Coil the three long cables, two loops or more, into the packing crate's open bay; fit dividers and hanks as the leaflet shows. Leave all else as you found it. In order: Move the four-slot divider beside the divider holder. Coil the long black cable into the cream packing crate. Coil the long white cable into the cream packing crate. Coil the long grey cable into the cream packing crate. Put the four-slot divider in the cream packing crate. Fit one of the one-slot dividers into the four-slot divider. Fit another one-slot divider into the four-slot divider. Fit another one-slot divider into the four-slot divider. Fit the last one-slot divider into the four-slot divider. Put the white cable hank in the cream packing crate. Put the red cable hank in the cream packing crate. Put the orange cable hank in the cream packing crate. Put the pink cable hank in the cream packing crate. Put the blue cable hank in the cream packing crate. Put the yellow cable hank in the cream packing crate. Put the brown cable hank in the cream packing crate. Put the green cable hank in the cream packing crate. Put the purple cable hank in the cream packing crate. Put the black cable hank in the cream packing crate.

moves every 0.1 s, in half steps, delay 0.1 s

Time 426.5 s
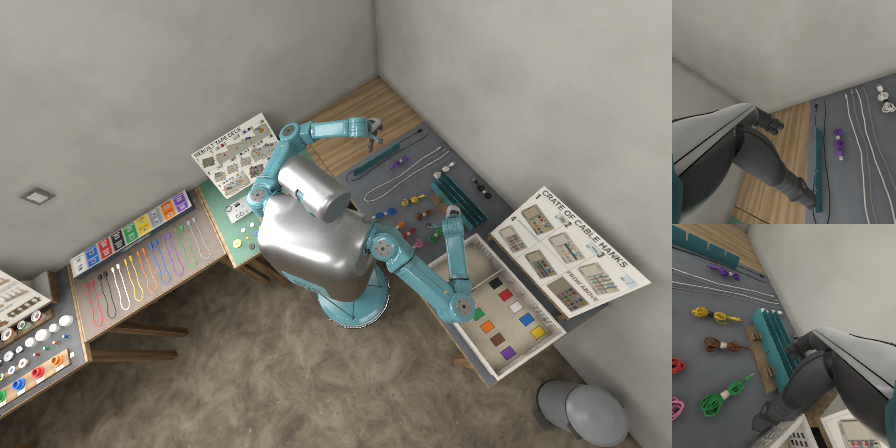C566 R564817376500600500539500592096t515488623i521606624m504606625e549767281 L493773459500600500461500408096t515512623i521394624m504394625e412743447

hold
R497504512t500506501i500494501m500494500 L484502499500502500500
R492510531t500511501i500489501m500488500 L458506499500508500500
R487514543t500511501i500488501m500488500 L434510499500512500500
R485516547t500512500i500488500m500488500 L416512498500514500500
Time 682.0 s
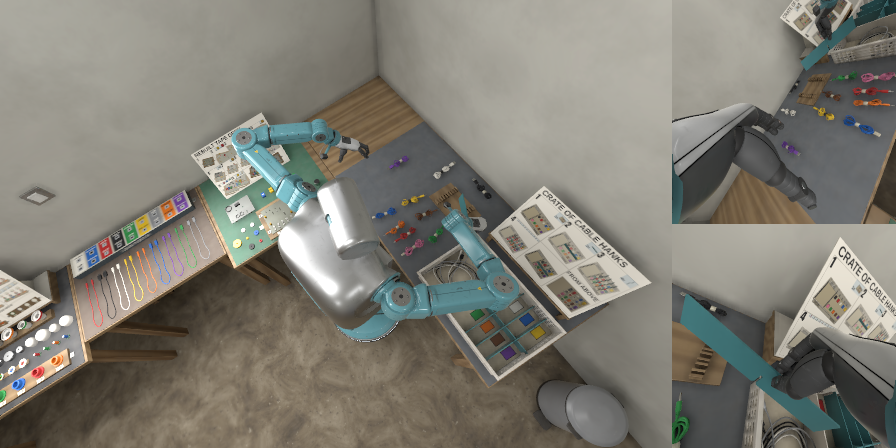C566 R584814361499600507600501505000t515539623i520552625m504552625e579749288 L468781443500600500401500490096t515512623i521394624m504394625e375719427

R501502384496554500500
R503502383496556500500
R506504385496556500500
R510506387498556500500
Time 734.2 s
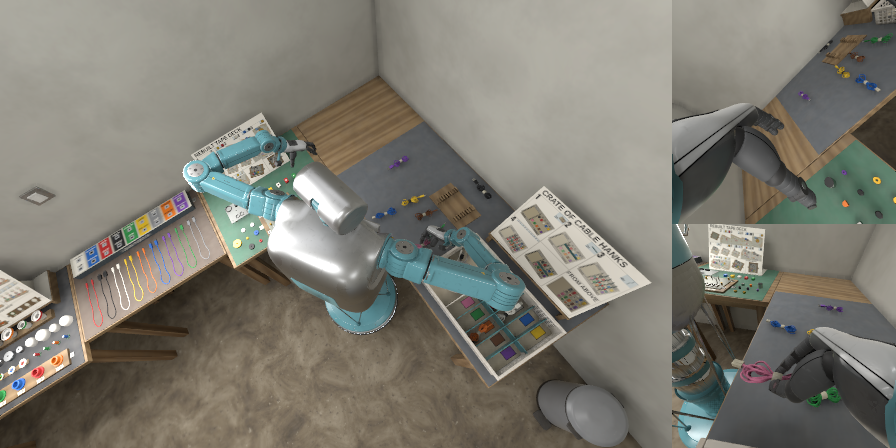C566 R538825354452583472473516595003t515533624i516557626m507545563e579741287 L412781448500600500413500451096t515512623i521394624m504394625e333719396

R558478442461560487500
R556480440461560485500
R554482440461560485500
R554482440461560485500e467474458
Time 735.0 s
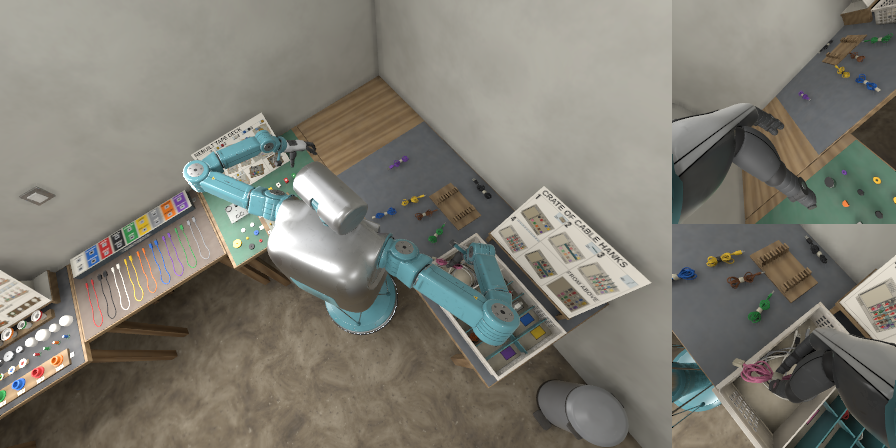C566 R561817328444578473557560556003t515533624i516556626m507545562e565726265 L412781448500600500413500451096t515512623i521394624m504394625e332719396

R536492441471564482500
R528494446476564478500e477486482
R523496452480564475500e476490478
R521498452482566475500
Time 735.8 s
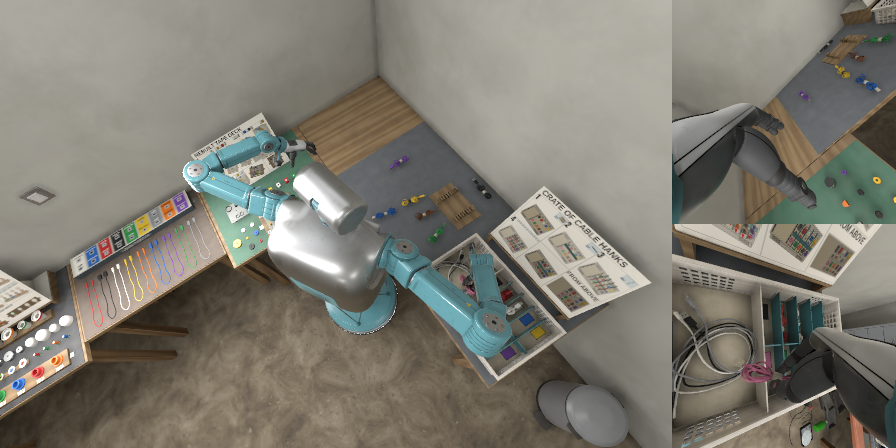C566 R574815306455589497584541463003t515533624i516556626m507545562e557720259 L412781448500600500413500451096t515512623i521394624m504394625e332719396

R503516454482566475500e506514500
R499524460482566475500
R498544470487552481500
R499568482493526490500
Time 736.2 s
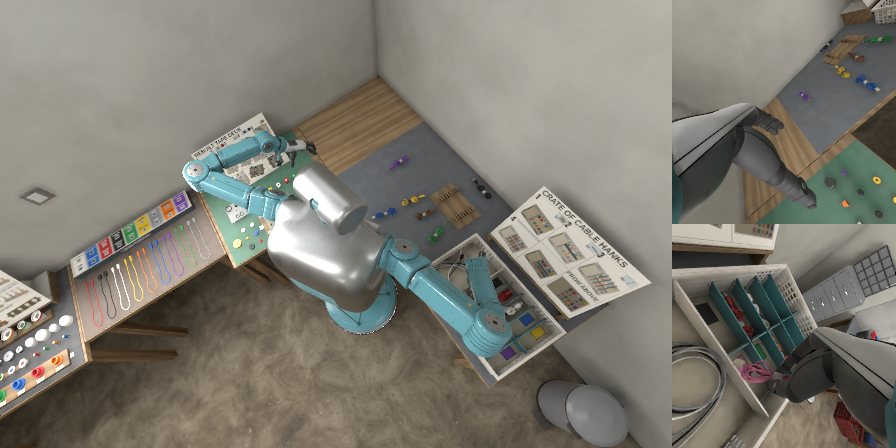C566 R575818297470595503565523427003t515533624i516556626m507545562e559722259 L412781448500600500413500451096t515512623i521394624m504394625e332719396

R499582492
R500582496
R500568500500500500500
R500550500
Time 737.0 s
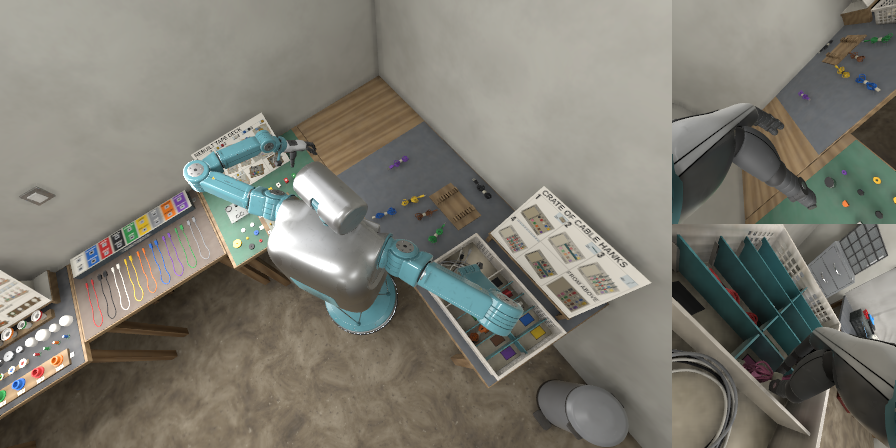C566 R575842294477597503552515416003t515533624i516556626m507545562e571733272 L412781448500600500413500451096t515512623i521394624m504394625e332719396

hold
Rt501505499i501495499
R500500500t500501500i500499500
Rt500499500i500501500
Rt500498500i500501500
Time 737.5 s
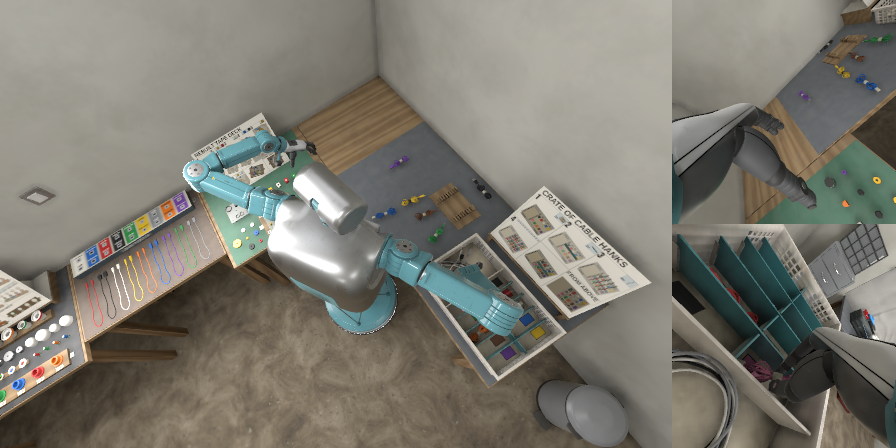C566 R575842294477597503552515416004t515532624i516557626m507545562e571733272 L412781448500600500413500451096t515512623i521394624m504394625e332719396

Rt500498500i500502500
Rt500497500i499503500
R502494502t500492500i499510499m500499504
R506484504t500492500i499510499
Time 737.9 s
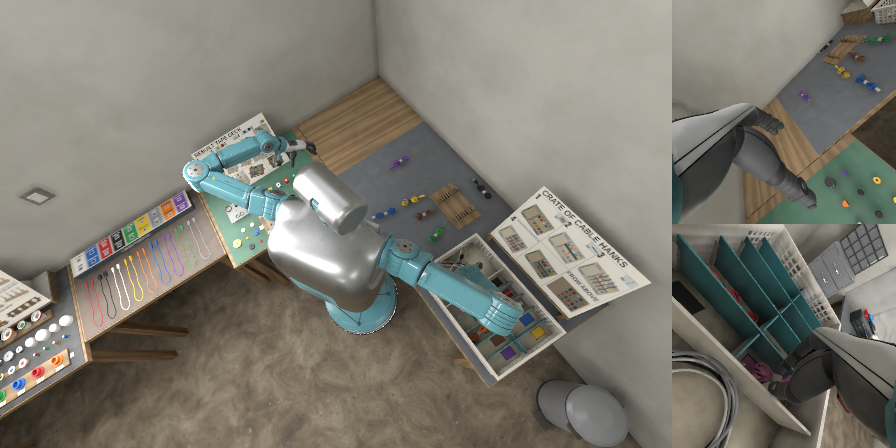C566 R575842294477597503552515416008t515530624i516560626m507545562e571733272 L412781448500600500413500451096t515512623i521394624m504394625e332719396

R513464509t500493500m500499508
R515444513t500494500i500505500m500500505
R509420513t500495500i500501500m500500504e463474459
R499406512t500501500m500500502e454470451
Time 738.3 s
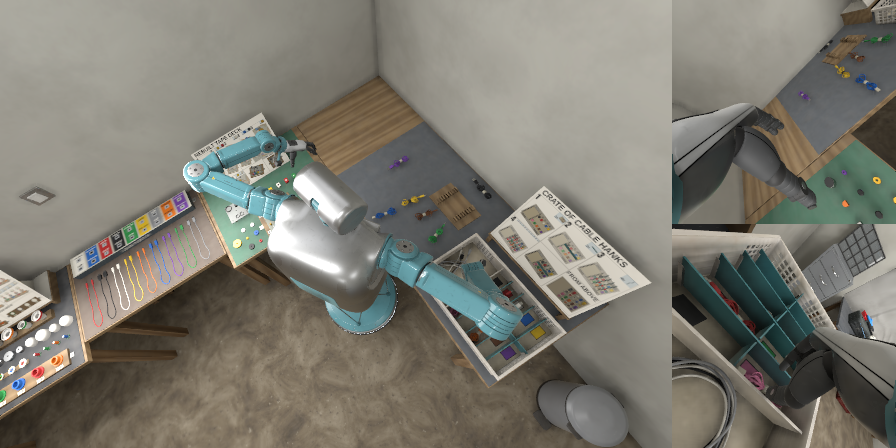C566 R578835296477597503552515416019t515522624i515570625m507544570e569730269 L412781448500600500413500451096t515512623i521394624m504394625e332719396

R489410517t500503500m500500502
R484426521m500500502
R489458515m500500502
R496486506m499500502
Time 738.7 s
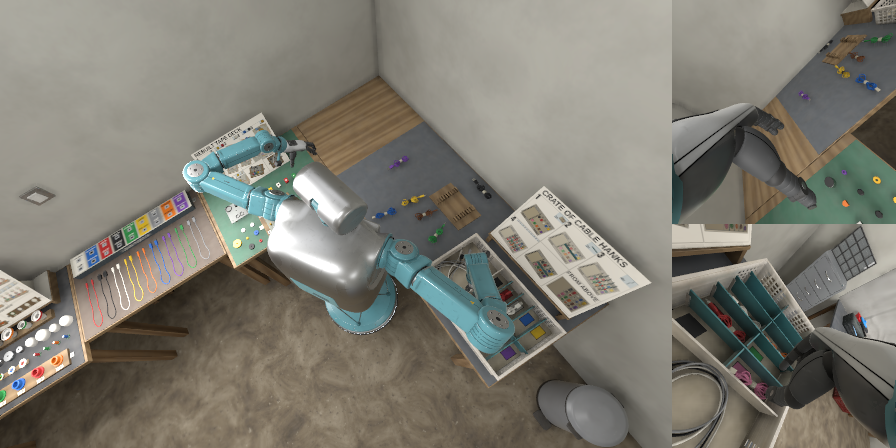C566 R576817299477597504552515416018t515523624i515570625m507544572e561724261 L411781448500600500413500451096t515512623i521394624m504394625e332719396

hold
Rm500500501
R500500500
hold
B499499503
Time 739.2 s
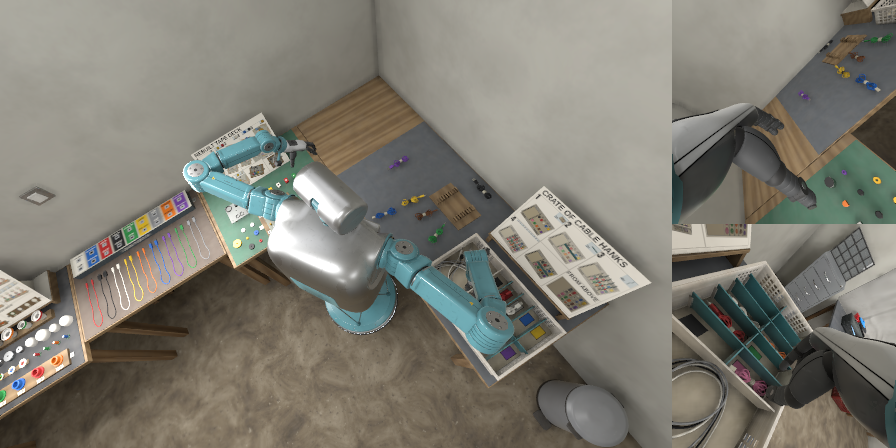C566 R575815300477597503552515416018t515524624i515570625m506543574e561724261 L412781448500600500413500451096t515512623i521394624m504394625e332719396

B497498513
B495495526
B492492539
B489489550
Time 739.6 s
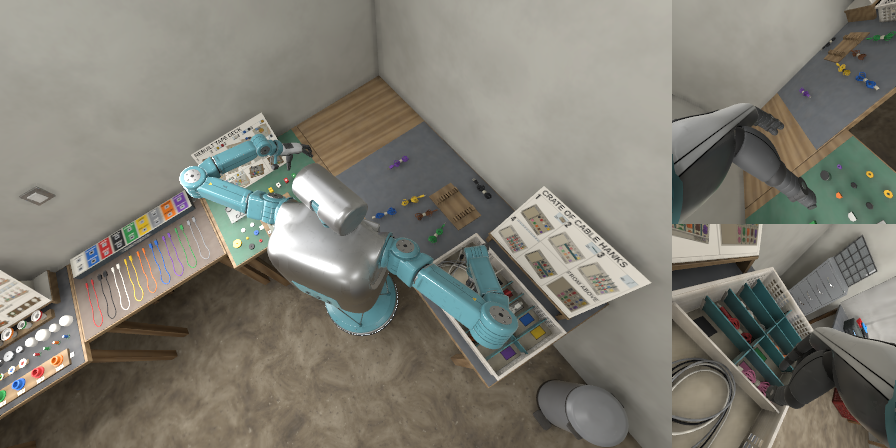C566 R578815305476597502556515419018t515524624i515570625m507543574e564724264 L406781444500600500416500446096t515512623i521394624m504394625e330719390

B487487560
B486486567
B485485571
B485485573
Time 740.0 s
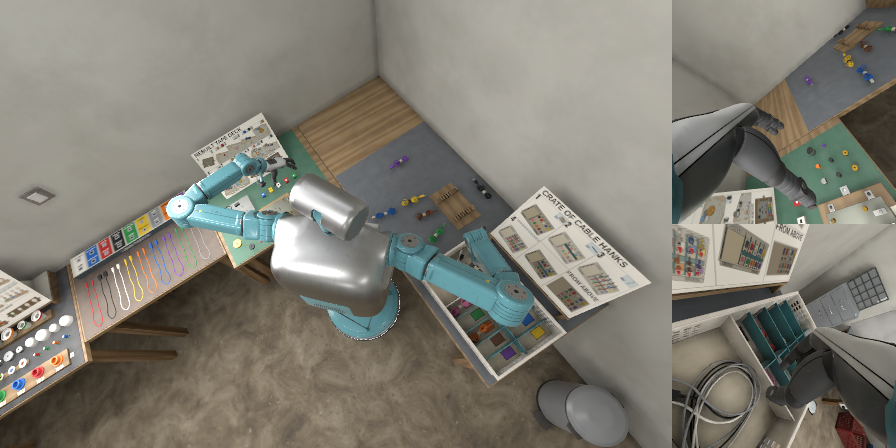C566 R583815322476597497571515431018t515524624i515570625m507543574e576724278 L388781425500600500427500431096t515512623i521394624m504394625e325719361

B485485573
B486485569
B487487563
B489489555
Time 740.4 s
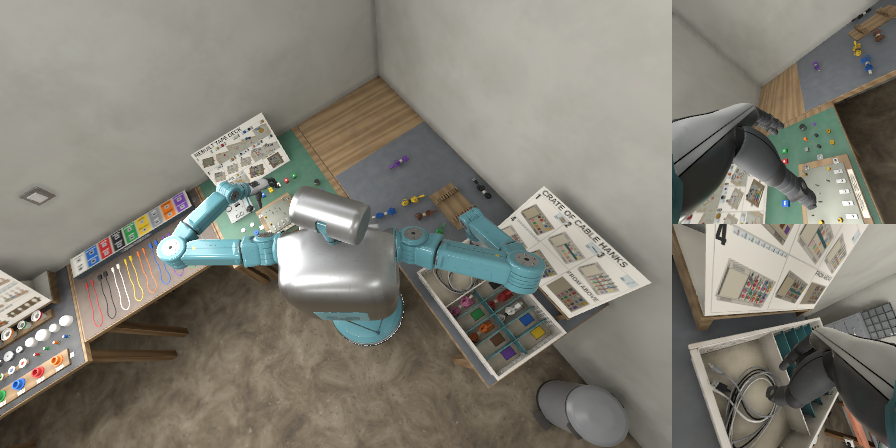C566 R585815342478597492584515448018t515524624i515570625m507543574e589724298 L373781401500600501444501417096t515512623i521394624m504394625e325719324

B491491544
B493493532
B496496519
hold
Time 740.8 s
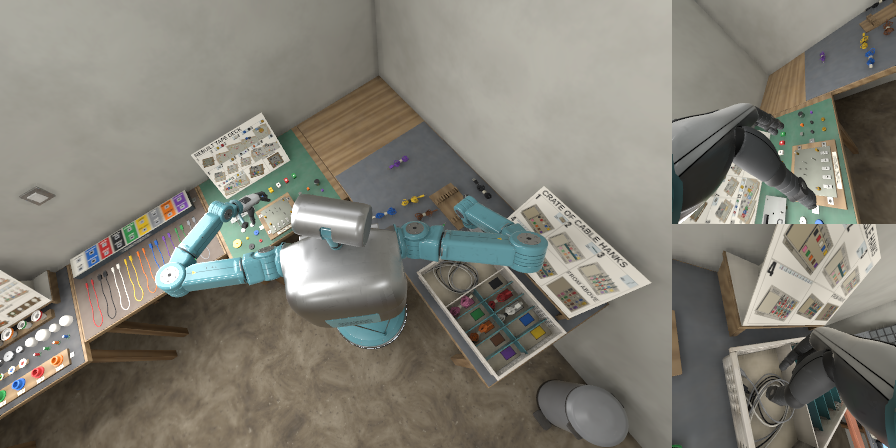C566 R585815354479597490590515459018t515524624i515570625m507543574e594724313 L366781386500600501455501411096t515512623i521394624m504394625e329719301

hold
hold
hold
hold
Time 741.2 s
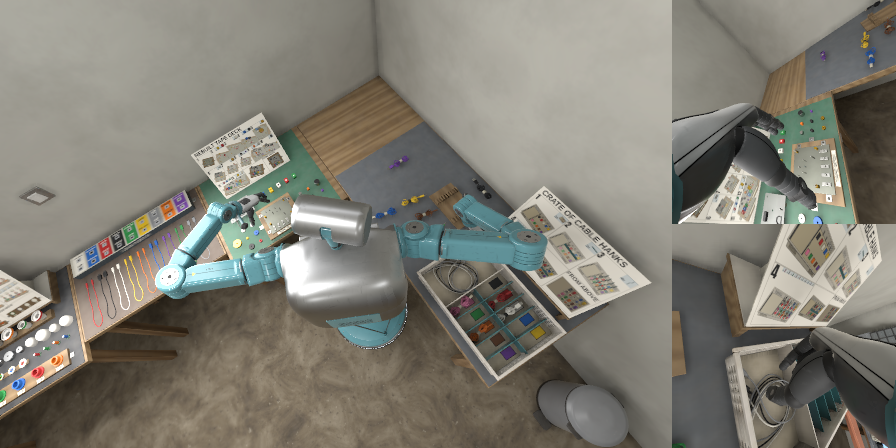C566 R585815355479597490590515459018t515524624i515570625m507543574e594724314 L366781386500600500455500411096t515512623i521394624m504394625e329719299

hold
hold
R482504521496484504500
R461508545491466511500
R439510567487450515500
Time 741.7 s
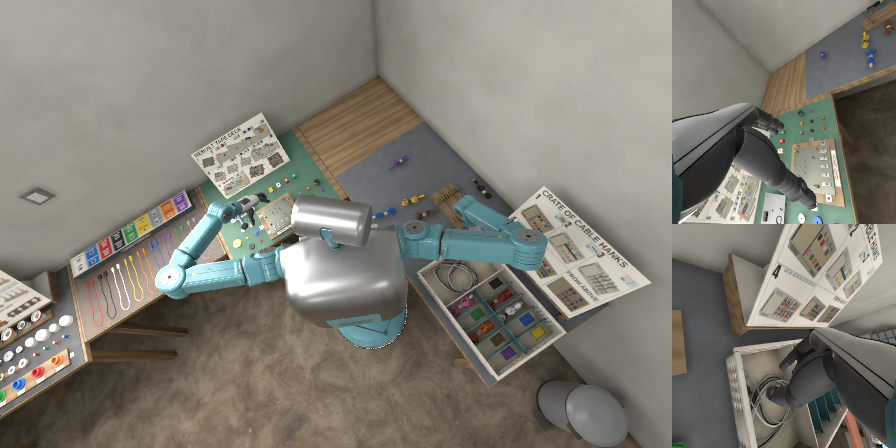C566 R583815356478597488591516463018t515524624i515570625m507543574e594725316 L366781386500600500455500411096t515512623i521394624m504394625e329719299

R424512580483440517500
R414516583483434519500
R408518583484432521500
R404516579482430521500
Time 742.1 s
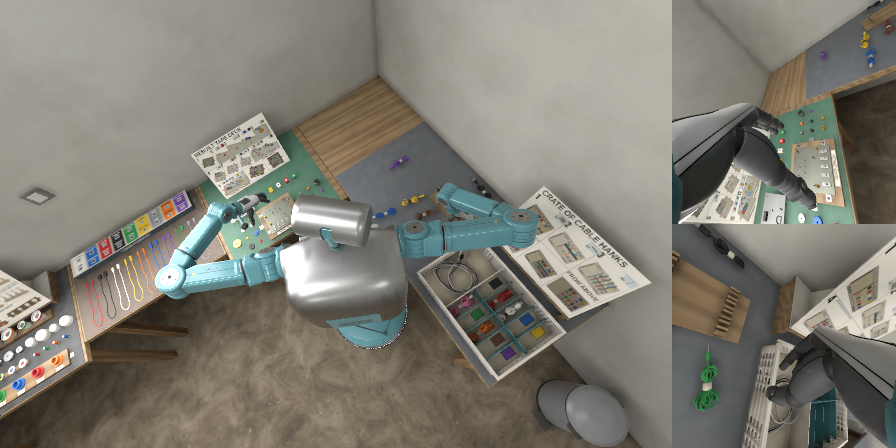C566 R568818371476591467597526501018t515524624i515570625m507543574e596734336 L366781386500600500455500411096t515512623i521394624m504394625e329719299

R401516575485430519500
R403516567501432516500
R404514561519434513500e469528568
R406512553529436512500e470520556
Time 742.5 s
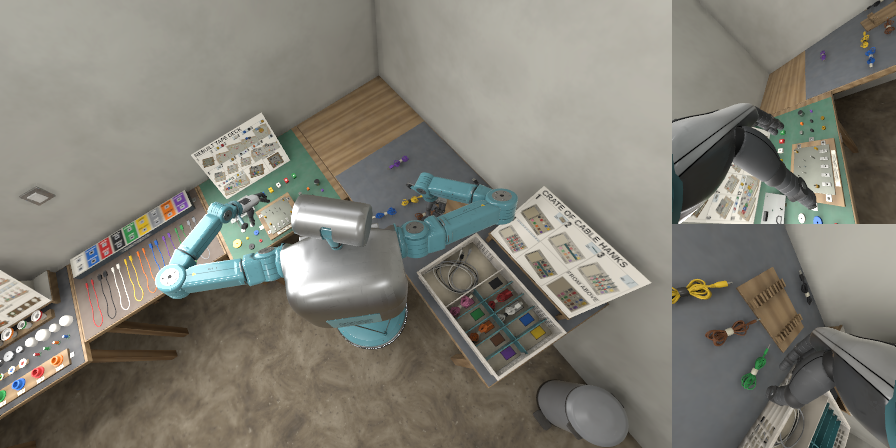C566 R547821386486585449580540545018t515524624i515570625m507543574e590746359 L366781386500600500455500411096t515512623i521394624m504394625e329719299

R403512551533436512500
R403514547535434511500
R403516545535434511500
R403516543533436512500
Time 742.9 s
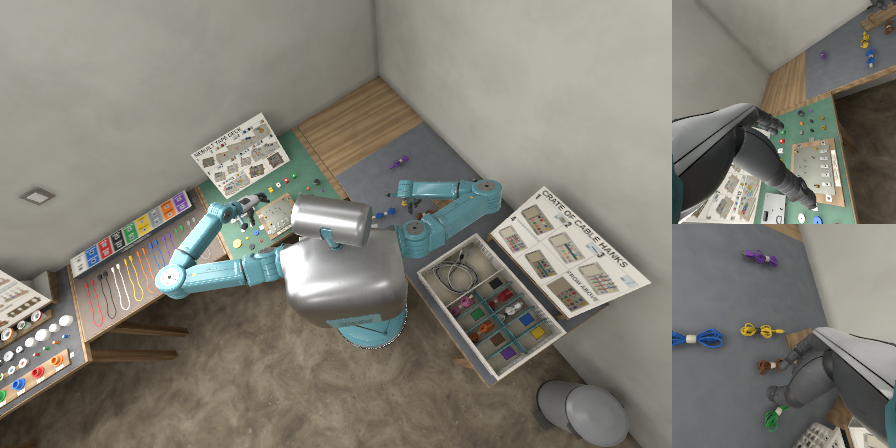C566 R530824396499593463551532580018t515524624i515570625m507543574e583751370 L366781386500600500455500411096t515512623i521394624m504394625e329719299

R403516541533436514500
R406522537533436514500
R414528532531440512500e475522520
R439542521521460509500
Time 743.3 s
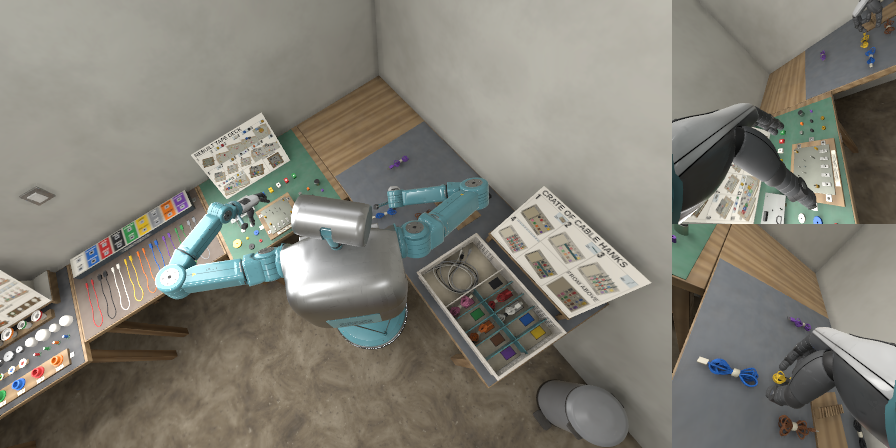C566 R509827406503599487504513599018t515524624i515570625m507543574e576758377 L366781386500600500455500411096t515512623i521394624m504394625e329719299

R469550510508482505500
R490536503502496502500
R500514500
hold
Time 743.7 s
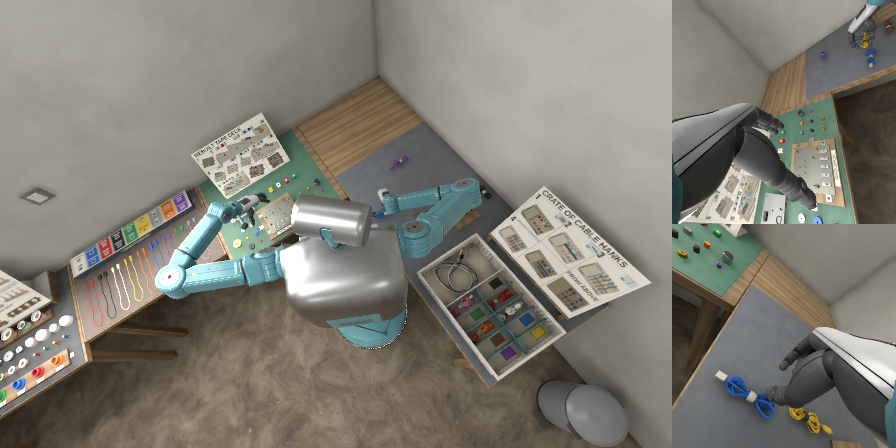C566 R498836411501600500479500598018t515524624i515570625m507543574e571763379 L366781386500600500455500411096t515512623i521394624m504394625e329719299

hold
hold
hold
R501524492500496500500
R505550482500494500500
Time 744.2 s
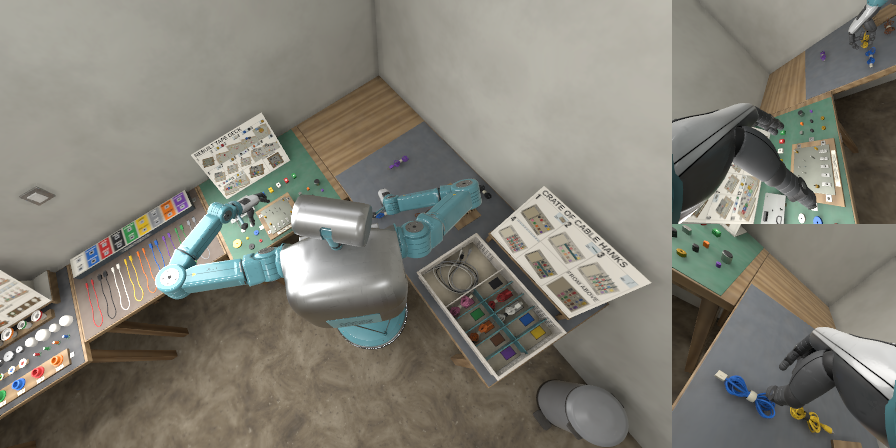C566 R498837411500600500480500598018t515524624i515570625m507543574e572763379 L366781386500600500455500411096t515512623i521394624m504394625e329719299

R505562480500494500500
R503562486500494502500
R501554492
R502542496e490516499
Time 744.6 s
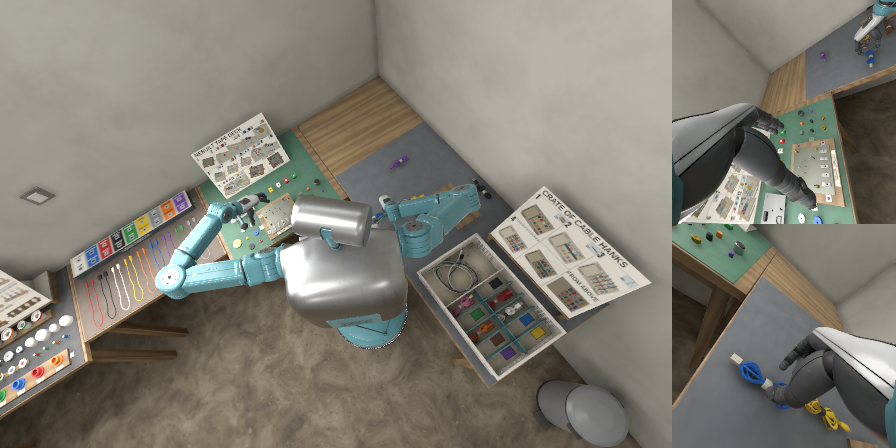C566 R499848407500600500475500597018t515524624i515570625m507543574e571768377 L366781386500600500455500411096t515512623i521394624m504394625e329719299

R500522498
hold
R500502500
hold
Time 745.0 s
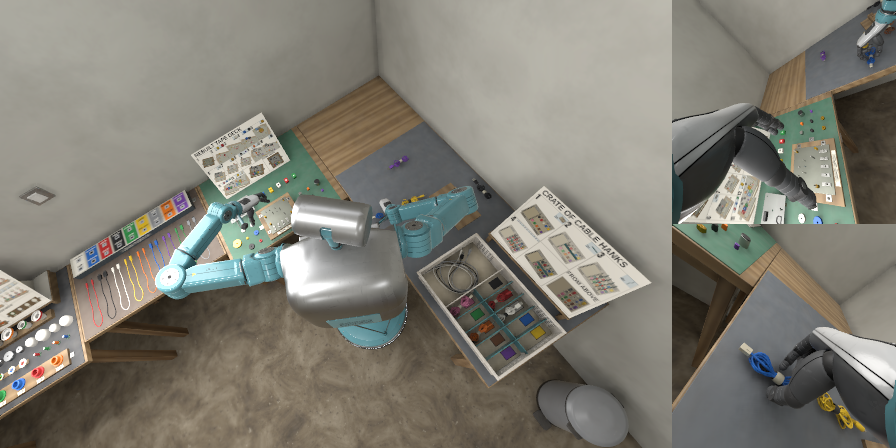C566 R499854407500600500475500597018t515524624i515570625m507543574e569770376 L366781386500600500455500411096t515512623i521394624m504394625e329719299

R500500500t500502500i500498500
Rt500504500i500496500
Rt500504500i500496500
Rt500504500i500496500
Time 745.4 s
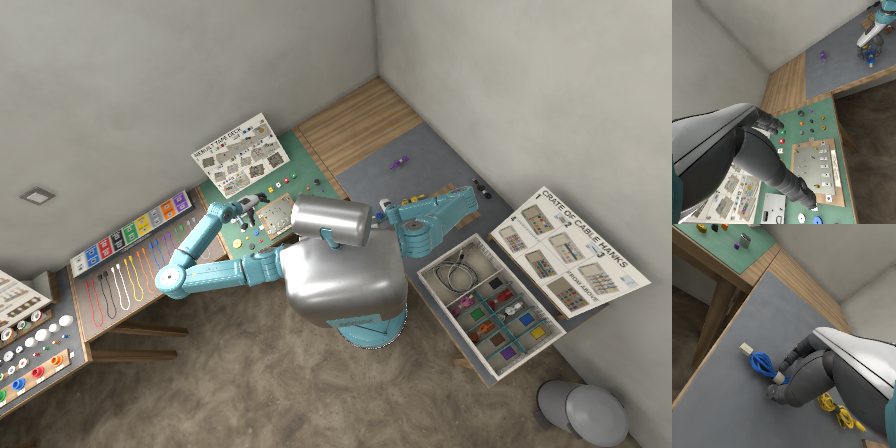C566 R499854407500600500475500597014t515526624i515567625m507543574e569770376 L366781386500600500455500411096t515512623i521394624m504394625e329719299

Rt500504500i500496500
Rt500504500i500496500
Rt500504500i501496500
Rt500504500i501496500
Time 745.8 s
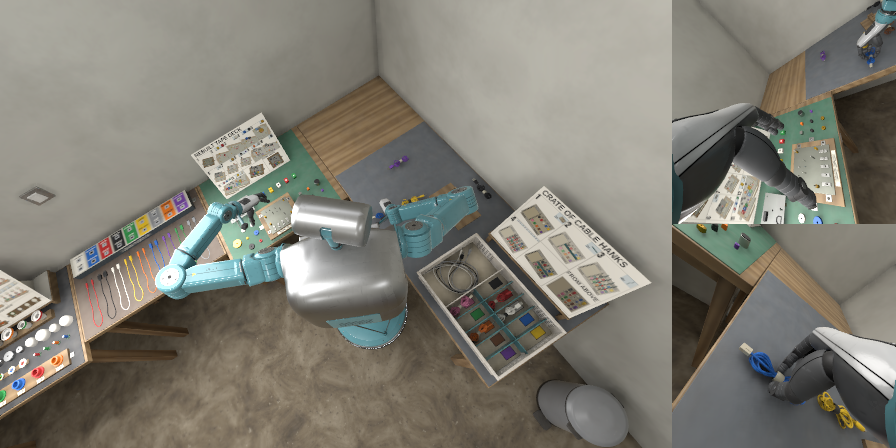C566 R499854407500600500475500597007t515531624i515563625m507543574e569770376 L366781386500600500455500411096t515512623i521394624m504394625e329719299

Rt499504500i500496500
Rt500504500i500496500
Rt500499500
Rt500503499i500497499
Rt501507497i501493497m500500497
